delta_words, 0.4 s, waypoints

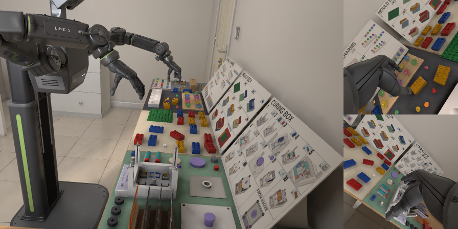R -132 270 849, 0 100 0, 100 0 -2, 81, tips 13 -10 103, 18 89 104, 3 90 105, -11 90 102, -24 88 86. L 44 378 1509, 0 100 0, -94 0 33, 31, tips 13 -10 105, 13 -69 105, 5 -37 62, -8 -34 56, -18 -33 50. Base. Camera 515, 3 36 93, 100 -8 0

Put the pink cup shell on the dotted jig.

R right 0 tipaway 0 L right 91 down 63 near 10 cw 4 open 1t500500500i500500500m500500501r500500500l500500500 B500500500
